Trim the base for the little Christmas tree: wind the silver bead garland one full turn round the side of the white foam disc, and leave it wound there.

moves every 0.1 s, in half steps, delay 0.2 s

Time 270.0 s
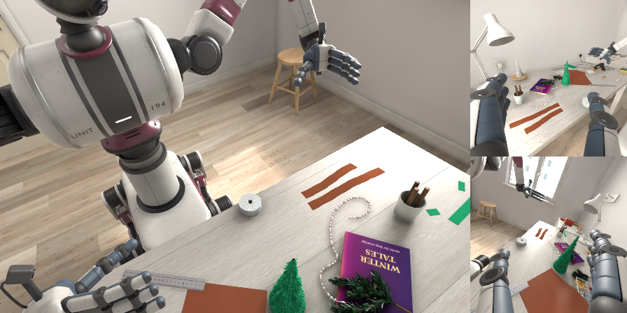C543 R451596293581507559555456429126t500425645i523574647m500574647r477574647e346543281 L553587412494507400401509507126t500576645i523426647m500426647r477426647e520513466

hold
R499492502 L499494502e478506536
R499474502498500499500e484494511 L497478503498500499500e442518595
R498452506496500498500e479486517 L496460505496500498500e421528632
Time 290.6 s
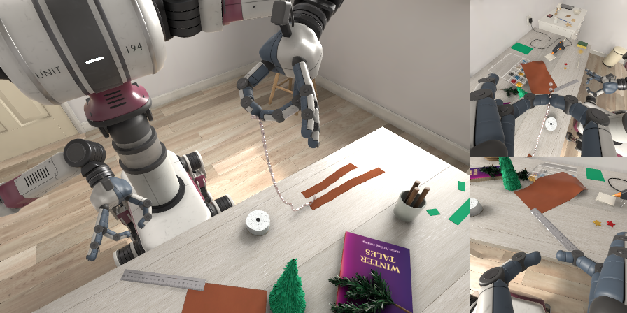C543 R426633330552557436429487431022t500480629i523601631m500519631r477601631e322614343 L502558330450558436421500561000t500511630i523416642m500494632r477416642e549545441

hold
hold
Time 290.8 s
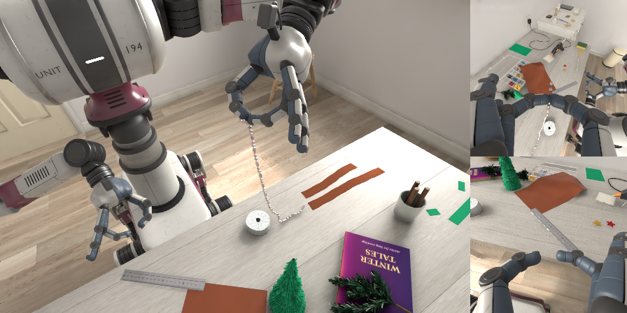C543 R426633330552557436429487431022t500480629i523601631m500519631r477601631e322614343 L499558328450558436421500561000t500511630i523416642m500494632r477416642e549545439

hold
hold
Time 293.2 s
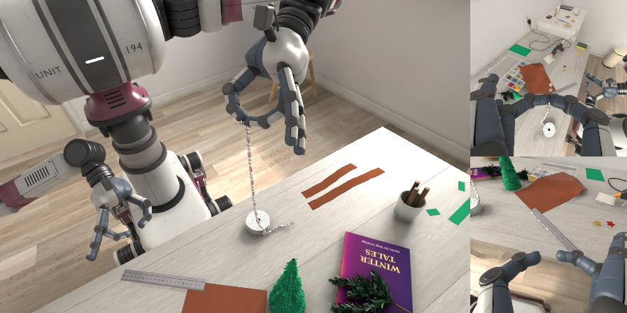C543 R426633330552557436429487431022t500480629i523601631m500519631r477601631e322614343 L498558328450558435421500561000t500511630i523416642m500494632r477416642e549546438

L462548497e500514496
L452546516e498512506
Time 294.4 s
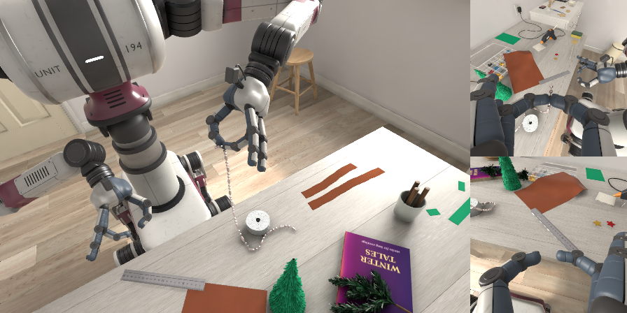C543 R426633330552557436429487431022t500480629i523601631m500519631r477601631e322614343 L487586348450557435421501561000t500511630i523416642m500494632r477416642e544546462

L558540521500500496500
L562542507500500496500
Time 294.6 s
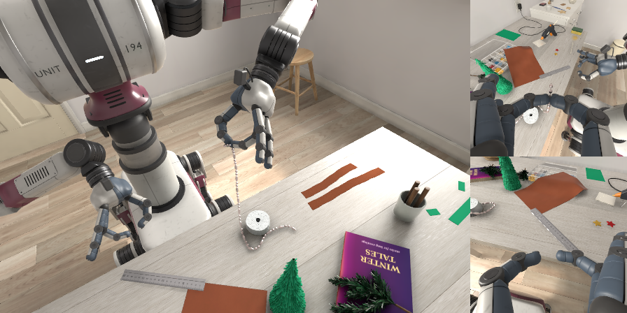C543 R426633330552557436429487431022t500480629i523601631m500519631r477601631e322614343 L492591353451557434421502561000t500511630i523416642m500494632r477416642e542544467

L561542494498500495500
L559542480498500495500
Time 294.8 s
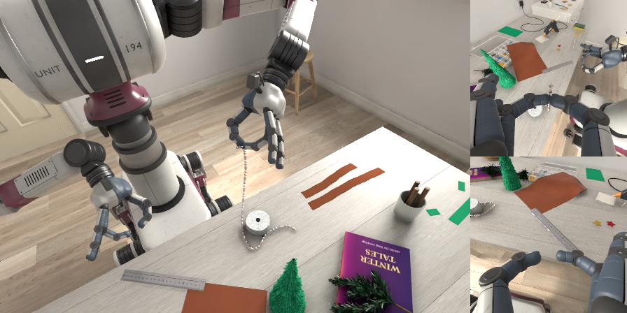C543 R426633330552557436429487431022t500480629i523601631m500519631r477601631e322614343 L497594354451558434421503561000t500511630i523416642m500494632r477416642e541544469

L554540467498500495500
L543540456499500493500
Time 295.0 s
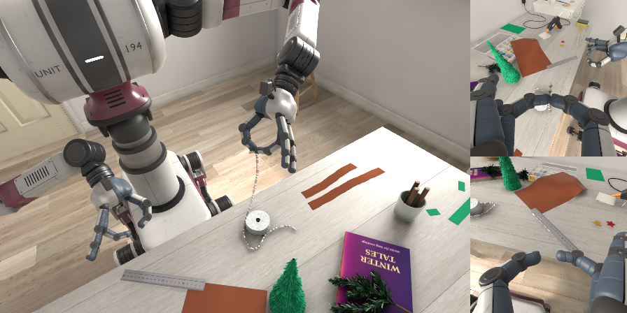C543 R426633330552557436429487431022t500480629i523601631m500519631r477601631e322614343 L505600353452558434421505561000t500511630i523416642m500494632r477416642e542545467

L534540447497500492500t500494496i500502501m500509495r500501500
L521540442497498492500i500504502m500510494r500502501e514538447
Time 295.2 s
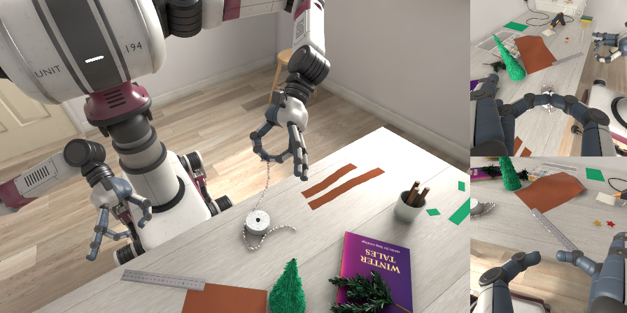C543 R426633330552557436429487431022t500480629i523601631m500519631r477601631e322614343 L509603351453558434421506561000t500511630i523416642m500494632r477416642e542546465

L508542440498498495500t500493495m500511493r500503501
L494542439498498495500t500492495i500504502r500504502
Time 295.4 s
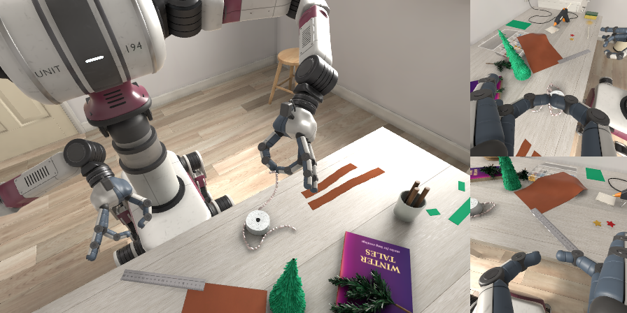C543 R426633330552557436429487431022t500480629i523601631m500519631r477601631e322614343 L514608343455559433422510562000t500511630i523416642m500494632r477416643e545552457

L482538440497500492500i500503501m500512492r500504502
L470538443497500492500i500503501r500503501
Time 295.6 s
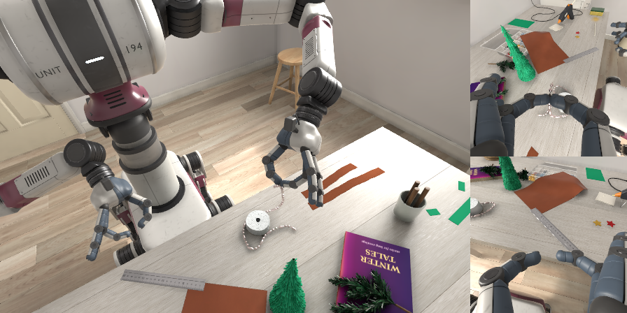C543 R426633330552557436429487431022t500480629i523601631m500519631r477601631e322614343 L514613337456559432422511561000t500511630i523419644m500494632r477418643e546556450

L464538447498498495500
L456540455497498497500
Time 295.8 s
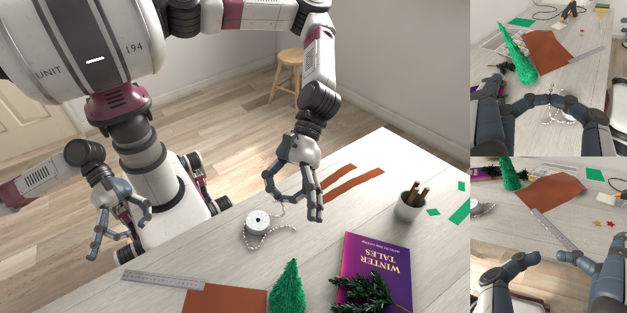C543 R426633330552557436429487431022t500480629i523601631m500519631r477601631e322614343 L511617331457559432422514561000t500511630i523421645m500494632r477420644e547559443

L450540463498498495500r500501500e495528450
L444540474e492530457
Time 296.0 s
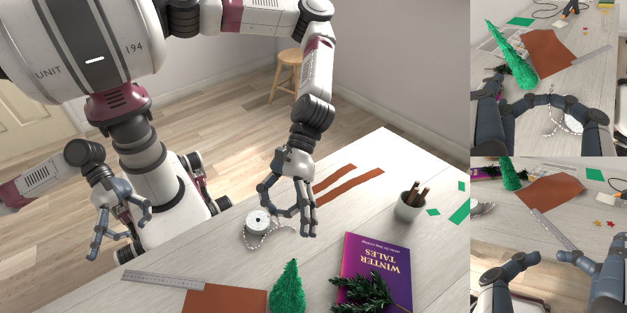C543 R426633330552557436429487431022t500480629i523601631m500519631r477601631e322614343 L507621325458560431422516561000t500511630i523422645m500494632r477422645e547562437

L440542483499500497500e490532463
L440544493499500497500m500511493e487540475
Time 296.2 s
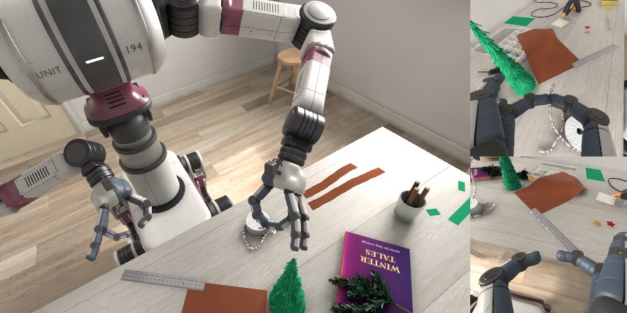C543 R426633330552557436429487431022t500480629i523601631m500519631r477601631e322614343 L502626321460560431422518560000t500511630i523422645m500494632r477422645e546565432

L440544502499500497500t500494496m500508495
L443546515499500497500t500495497i500498499m500507496r500497499
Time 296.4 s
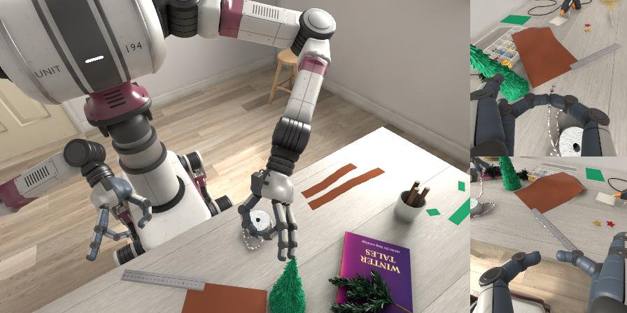C543 R426633330552557436429487431022t500480629i523601631m500519631r477601631e322614343 L495630320460560431423518561000t500511630i523422645m500494632r477423645e545569429

L448546523i500496498r500495498
L455538524499498497500i500495498r500495498
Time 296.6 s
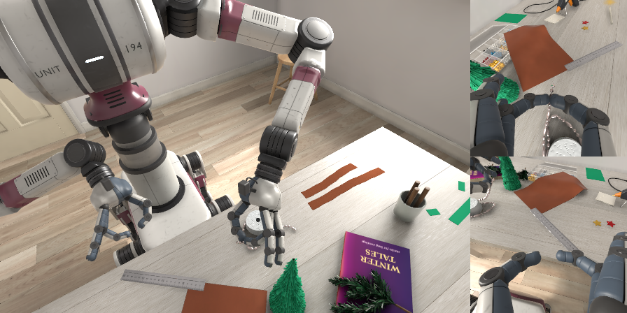C543 R426633330552557436429487431022t500480629i523601631m500519631r477601631e322614343 L489635320460560431423519561000t500511630i523422645m500494632r477423645e543575429

L459528519r500496498
L460518513498500499500i500497499
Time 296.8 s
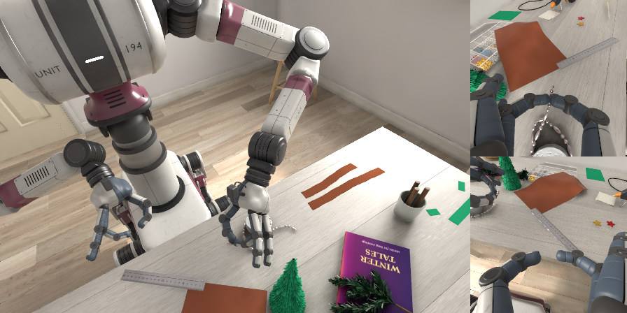C543 R426633330552557436429487431022t500480629i523601631m500519631r477601631e322614343 L483640323461560430423520561000t500511631i523420644m500494632r477420644e540580431

L459514509r500498499
L456510507
